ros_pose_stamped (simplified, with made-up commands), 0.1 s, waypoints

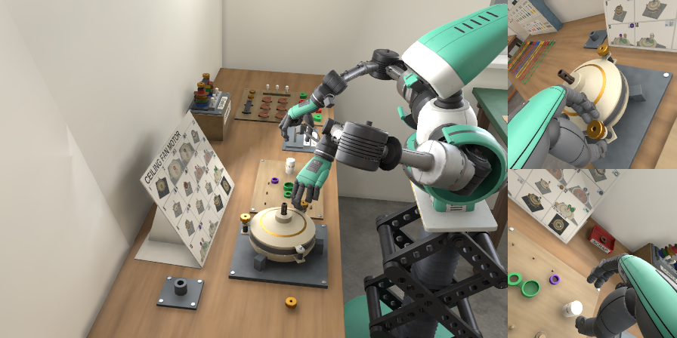R 442 -209 150, 0 1 -100, 100 1 0, 51, tips 15 14 124, 23 80 125, 6 80 125, -10 40 66, -22 39 60. L 410 93 103, 1 0 -100, -54 -84 0, 34, tips 15 -22 124, 23 -71 125, 6 -71 125, -10 -41 66, -21 -39 60. Base. Camera 456 1283 926, 7 -85 -52, -99 -10 3
right_pose: {position: {x: 0.4420, y: -0.2089, z: 0.1503}, orientation: {x: -0.704, y: -0.710, z: -0.002, w: 0.002}}
right_gripper: {position: 0.0514}
right_thumb: {thumb_x: 0.0148, thumb_y: 0.0136, thumb_z: 0.1244}
right_index: {index_x: 0.0233, index_y: 0.0800, index_z: 0.1255}
right_middle: {middle_x: 0.0064, middle_y: 0.0800, middle_z: 0.1253}
right_ring: {ring_x: -0.0099, ring_y: 0.0398, ring_z: 0.0661}
right_little: {little_x: -0.0217, little_y: 0.0391, little_z: 0.0595}
left_pose: {position: {x: 0.4104, y: 0.0926, z: 0.1029}, orientation: {x: -0.960, y: 0.281, z: -0.007, w: 0.000}}
left_gripper: {position: 0.0339}
left_thumb: {thumb_x: 0.0152, thumb_y: -0.0223, thumb_z: 0.1241}
left_index: {index_x: 0.0235, index_y: -0.0714, index_z: 0.1255}
left_middle: {middle_x: 0.0064, middle_y: -0.0711, middle_z: 0.1251}
left_ring: {ring_x: -0.0102, ring_y: -0.0405, ring_z: 0.0661}
left_little: {little_x: -0.0211, little_y: -0.0390, little_z: 0.0599}
base: {forward: 0.0000, left: 0.0000, turn_left: 0.000}

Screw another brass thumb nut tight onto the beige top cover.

right_pose: {position: {x: 0.4422, y: -0.2089, z: 0.1514}, orientation: {x: -0.704, y: -0.710, z: -0.003, w: 0.002}}
right_gripper: {position: 0.0512}
right_thumb: {thumb_x: 0.0148, thumb_y: 0.0141, thumb_z: 0.1244}
right_index: {index_x: 0.0233, index_y: 0.0796, index_z: 0.1255}
right_middle: {middle_x: 0.0063, middle_y: 0.0793, middle_z: 0.1254}
right_ring: {ring_x: -0.0099, ring_y: 0.0398, ring_z: 0.0649}
right_little: {little_x: -0.0216, little_y: 0.0391, little_z: 0.0591}
left_pose: {position: {x: 0.4096, y: 0.0926, z: 0.1018}, orientation: {x: -0.995, y: 0.101, z: -0.003, w: 0.004}}
left_gripper: {position: 0.0351}
left_thumb: {thumb_x: 0.0157, thumb_y: -0.0222, thumb_z: 0.1242}
left_index: {index_x: 0.0241, index_y: -0.0715, index_z: 0.1253}
left_middle: {middle_x: 0.0064, middle_y: -0.0715, middle_z: 0.1250}
left_ring: {ring_x: -0.0104, ring_y: -0.0407, ring_z: 0.0653}
left_little: {little_x: -0.0207, little_y: -0.0390, little_z: 0.0600}
base: {forward: -0.0001, left: 0.0002, turn_left: 0.000}
